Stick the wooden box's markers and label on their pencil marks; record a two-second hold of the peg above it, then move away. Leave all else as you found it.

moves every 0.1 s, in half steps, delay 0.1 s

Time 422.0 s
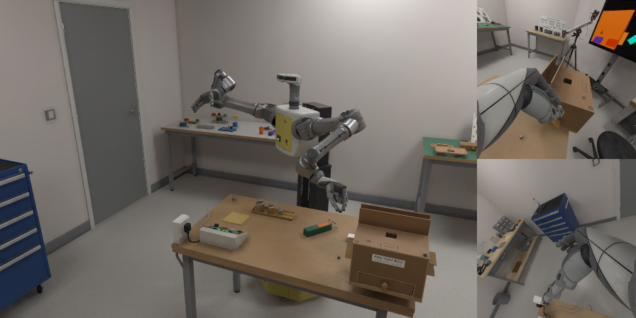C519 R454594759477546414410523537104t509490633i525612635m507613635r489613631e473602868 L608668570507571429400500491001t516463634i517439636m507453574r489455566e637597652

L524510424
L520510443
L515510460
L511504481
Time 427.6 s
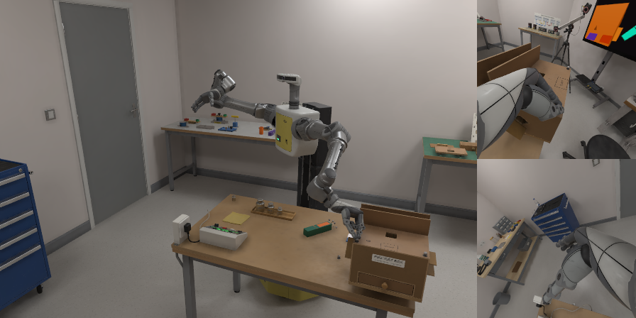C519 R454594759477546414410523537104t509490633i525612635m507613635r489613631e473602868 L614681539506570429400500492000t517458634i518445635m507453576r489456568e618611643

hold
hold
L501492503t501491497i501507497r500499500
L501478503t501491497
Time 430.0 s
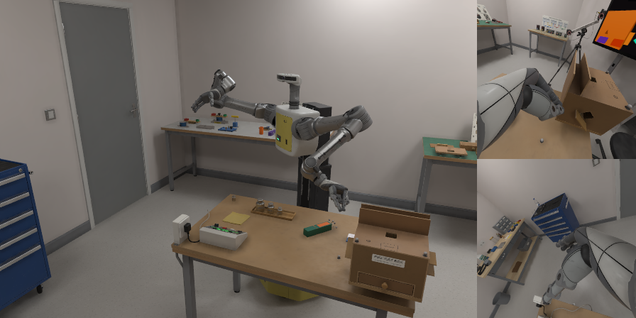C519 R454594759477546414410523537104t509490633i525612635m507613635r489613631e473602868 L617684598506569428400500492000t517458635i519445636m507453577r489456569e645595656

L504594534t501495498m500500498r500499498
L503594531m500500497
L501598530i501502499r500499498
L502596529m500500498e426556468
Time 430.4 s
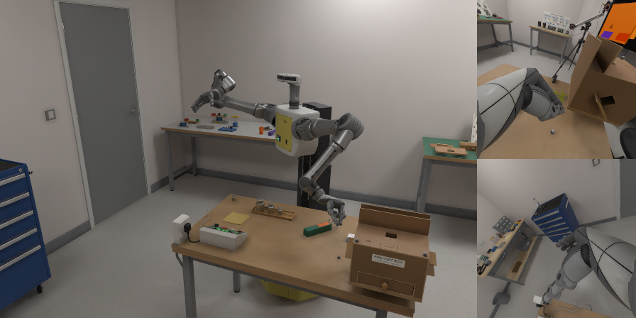C519 R454594759477546414410523537104t509490633i525612635m507613635r489613631e473602868 L617705605506569428400500492000t517458634i518446635m507453576r489456567e633603648

L503588524t501496499i501500500r500500499e429554475
L501572519i500499500m500500501r500501500
L503558515r500501501
L503540511t501496499
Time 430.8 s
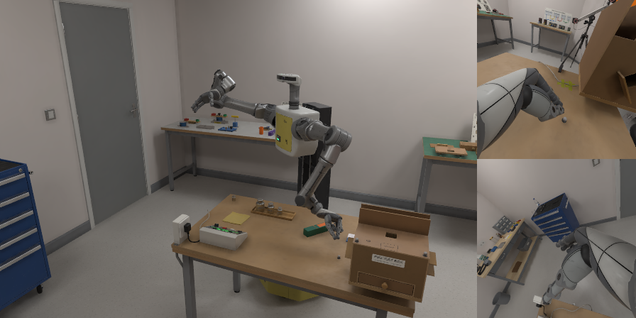C519 R453594758477546414410523537104t509490633i525612635m507613635r489613631e473602868 L617726609506569428400500492000t517459634i519446635m507453574r489455566e618615642

L501520507r500500501
Li500499500m500500501
L501496503r500500501
Lt501496498
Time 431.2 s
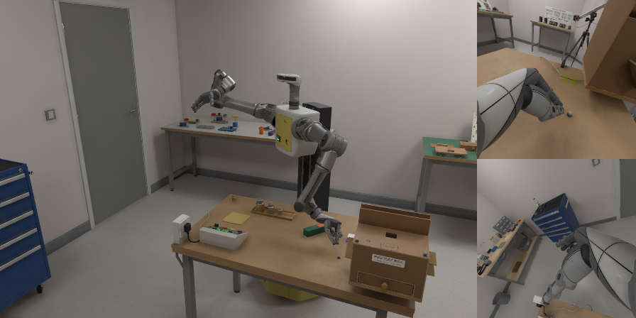C519 R454594759477546414410523537104t509490633i525612635m507613635r489613631e473602868 L617732611506569428400500492000t517459634i519446635m507453576r489456567e615620642

Li500498500
Li500499500
L501500498
L502508488t500500499i500494501m500500501
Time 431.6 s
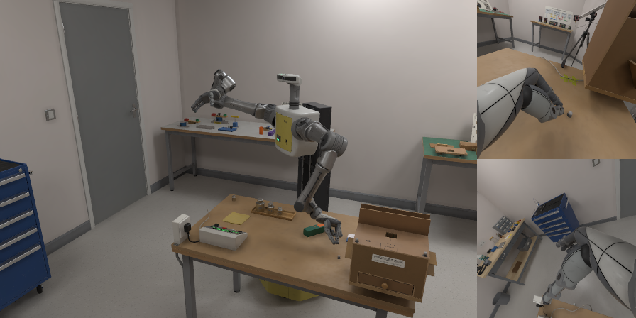C519 R454594759477546414410523537104t509490633i525612635m507613635r489613631e473602868 L617731611506570428400500492000t517459634i519447635m507453576r489456568e615620642

L505518475t499508500i498482503m500500503r500500502
L505524471t498513500i499482501m499500504r500500503
L504526472i497481501
L502524476t499506500i498491498m500500501r500500502
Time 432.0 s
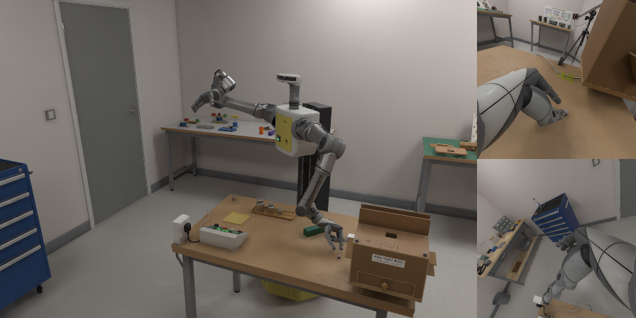C519 R454594758477546414410523537104t509490633i525612635m507613635r489613631e473602868 L618736605506570428400500492010t515469634i518432638m507453580r489456570e613623641

L502520480t500501500i499497499
L502516485i499501499
L501516489t500499500
hold
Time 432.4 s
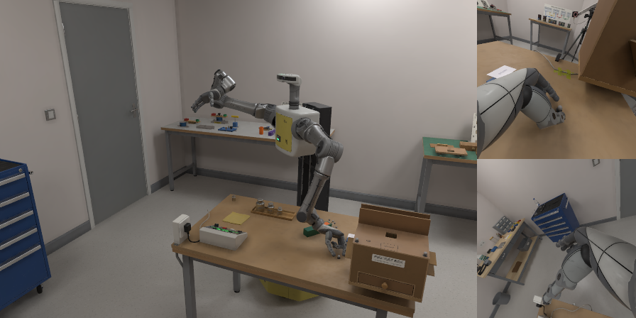C519 R454594759477546414410523537104t509490633i525612635m507613635r489613631e473602868 L618741600506570428400500492016t515472634i516427636m507453580r489456572e611627641

L502500501t500499500
Lt500499501
hold
Lt500500501i500501500
L502498501t501497500i501504500
Lt501494500
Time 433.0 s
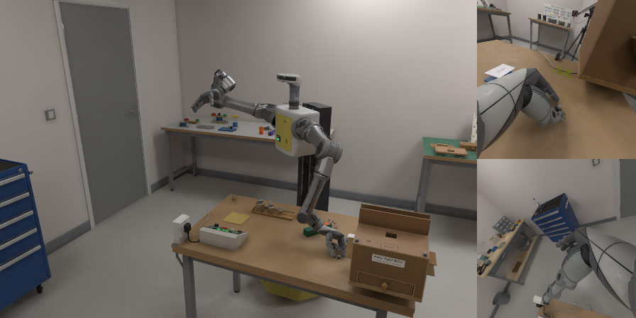C519 R454594759477546414410523537104t509490633i525612635m507613635r489613631e473602868 L618742600506570428400500492014t515471635i516428636m507453580r489456572e610629641

Li500504500
L502498501t501495500i500504500
Lt501495500i500504500
Lt501495500i501504500
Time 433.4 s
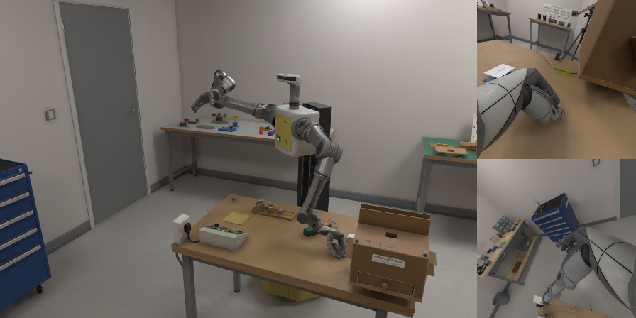C519 R454594758477546414410523537104t509490633i525612635m507613635r489613631e473602868 L618742600506570428400500492005t516464635i517433636m507453580r489456572e610629641

Lt501495500i501504500
Lt501495500i500505500
Lt501496498i500504498m500500499r500500499
Lt501496498i500505498m500500497r500500497
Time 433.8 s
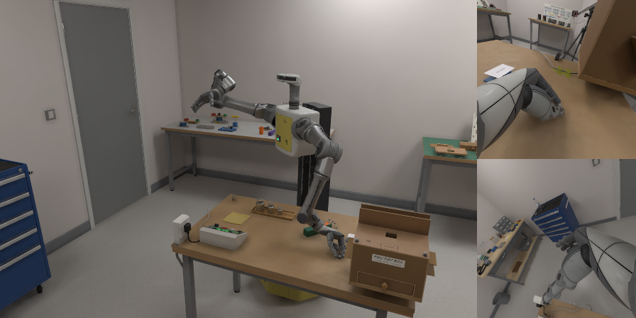C519 R454594759477546414410523537104t509490633i525612635m507613635r489613631e473602868 L619742600506570428400500492000t517460635i517435637m507453580r489456572e610629641

Lm500500496
Lr500500497
Lm500500497r500500497
hold
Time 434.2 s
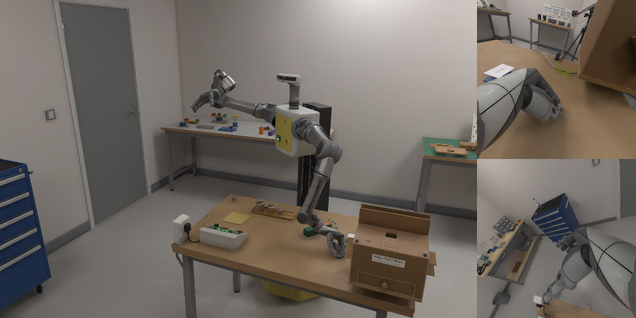C519 R454594759477546414410523537104t509490633i525612635m507613635r489613631e473602868 L618742600506570428400500492000t517461634i517436636m507453576r489456568e610629641

hold
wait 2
L501490503
L501478503
L502460501
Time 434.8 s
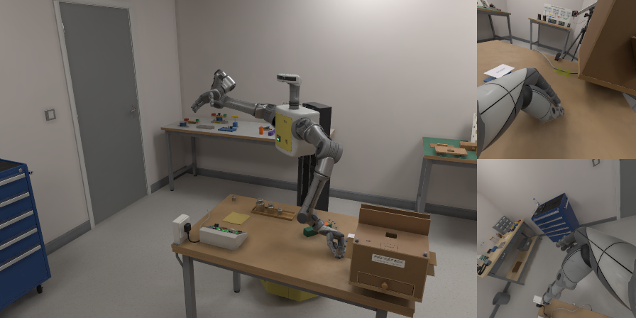C519 R454594758477546414410523537104t509490633i525612635m507613635r489613631e473602868 L618741600506570428400500492000t517461634i517436636m507452575r489456566e610628641

L500448504
L489442519500498500500
L480438532498496499500
L474424534498494499500
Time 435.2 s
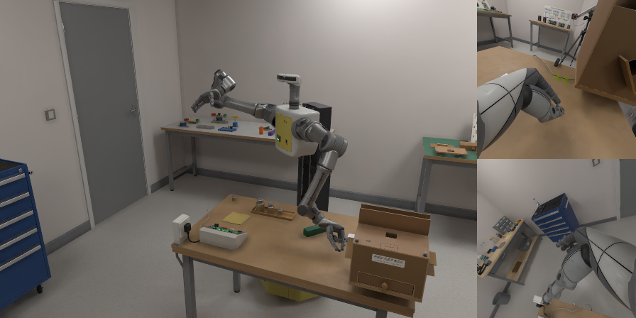C519 R454594759477546414410523537104t509490633i525612635m507613635r489613631e473602868 L617731601506570429400500492000t517461634i517436636m507452575r489456566e616620642

L474408527500494500500
L479398513500492500500t500496499i501505499m500500499r500499499
L481394501497492501500
L486394488498492499500t500496499
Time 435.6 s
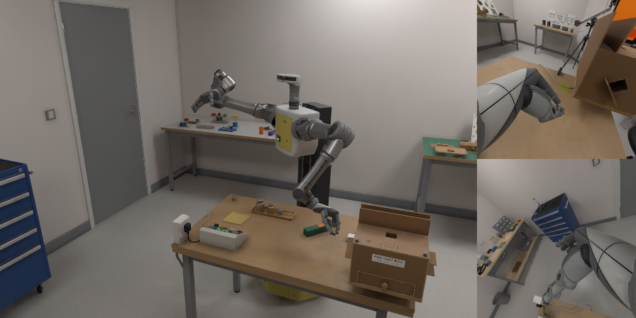C519 R454594759477546414410523537104t509490633i525612635m507613635r489613631e473602868 L612712607509570429401500487000t517461634i517436636m507452574r489456566e625608645

L490396476498492499500t500495498
L495398468498492499500t500495498
L497400460498494499500t500496499
L502404451498494499500t500496499
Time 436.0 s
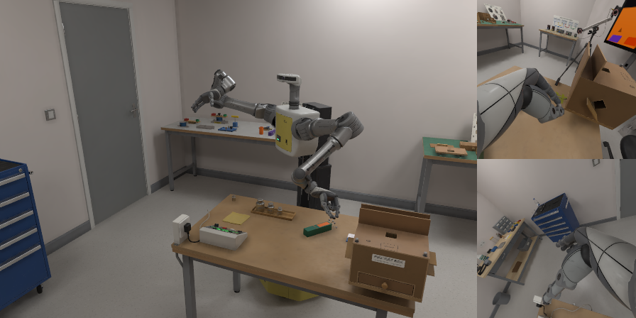C519 R454594759477546414410523537104t509490633i525612635m507613635r489613631e473602868 L610690602514570430402500481000t517461634i517436636m507452574r489455565e636600650

L506410444497492501500t500495499
L508420431497492501500t500495499
L511428422498494499500t500495499
L516444413498494499500t500495499
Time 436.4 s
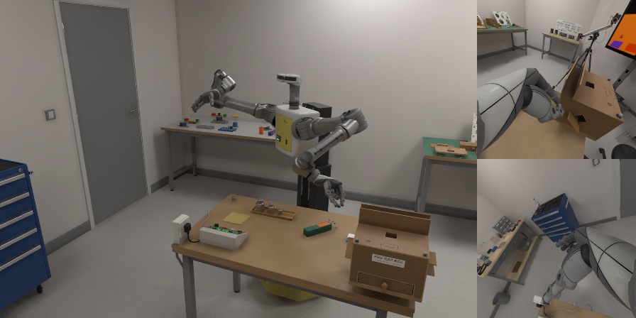C519 R454594759477546414410523537104t509490633i525612635m507613635r489613631e473602868 L611670589517570431403500476000t517461634i517436636m507452574r489455565e641596653

L522462407496494500500t500496498
L526486403496494500500t500496498
L527508405498494499500t500495499
L526526416498494499500t500495499
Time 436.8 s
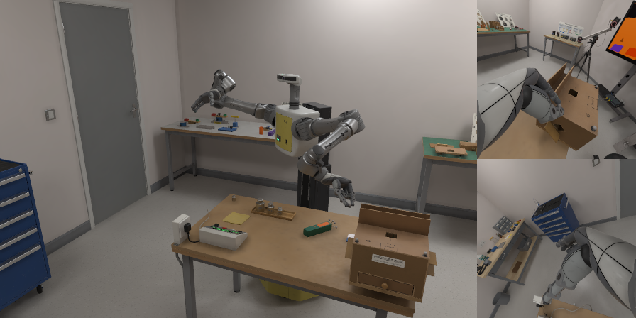C519 R454594759477546414410523537104t509490633i525612635m507613635r489613631e473602868 L615663569521570432404500471001t517461634i517436636m507452574r489455565e636598651

L523534433t500495499e440524476
L519532453496498500500t500496499
L510522469t500496499
L508512486t500495499
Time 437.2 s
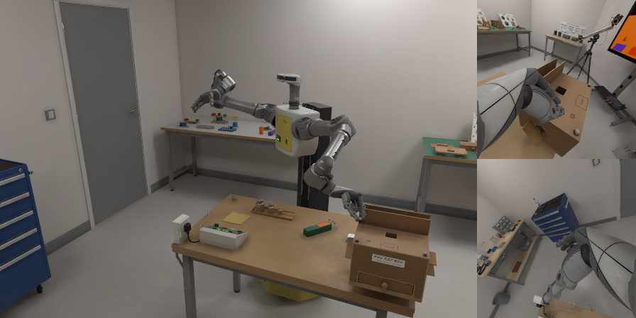C519 R454594758477546414410523537104t509490633i525612635m507613635r489613631e473602868 L620670553524570432406500467000t517461634i517436636m507452574r489455565e624603646

L504502497500500500500t500495498
Lt500495498
Lt499496499
L502498501t499496499
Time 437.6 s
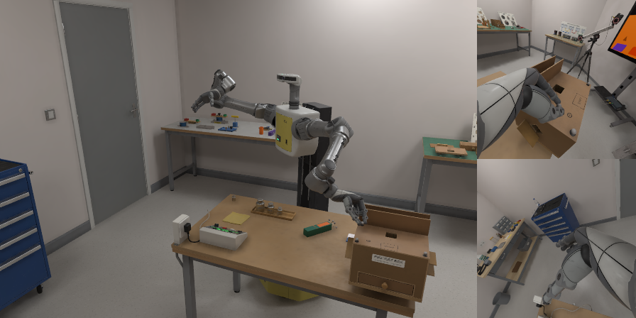C519 R454594759477546414410523537104t509490633i525612635m507613635r489613631e473602868 L621672551524570432406500467000t517461634i517436636m507452574r489455565e622605645

L505506487t500495499
L511514472t500495499
L512518466t500495499
L512520466t500495499
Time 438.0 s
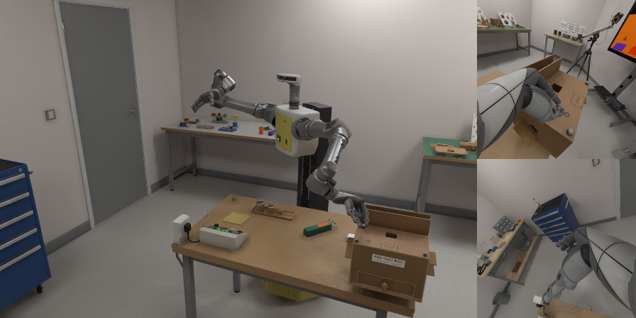C519 R454594759477546414410523537104t509490633i525612635m507613635r489613631e473602868 L622674547524570432406500467001t517461634i517436636m507452574r489455565e618607644

L510524474t500496499
L507526483t500496498
L504522493t500495498
L502514501t500495498
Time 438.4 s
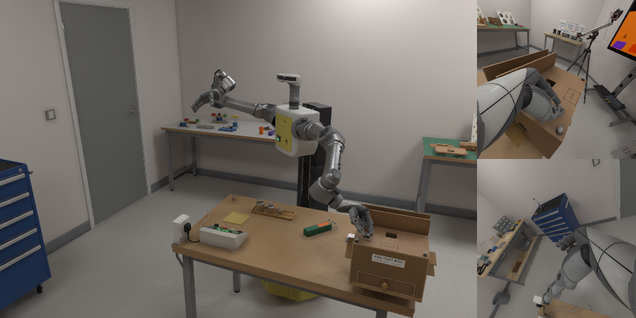C519 R454594758477546414410523537104t509490633i525612635m507613635r489613631e473602868 L624680540524570433406500467001t517461634i517437636m507452574r489455565e612615642

L503506504t499495499
L500504504t499496499
Lt499496499
Lt499495499
